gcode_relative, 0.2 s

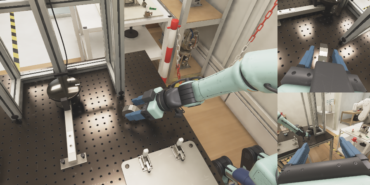R 237 -71 328, 48 86 -17, 88 -46 14, 94. L 288 531 41, 45 60 -66, 80 -60 1, 58. Camera -100 674 596, 61 -25 -75, -33 -94 5

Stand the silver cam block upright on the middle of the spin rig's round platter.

T2 G91 G1 X0.2 Y0.4 Z-1.2
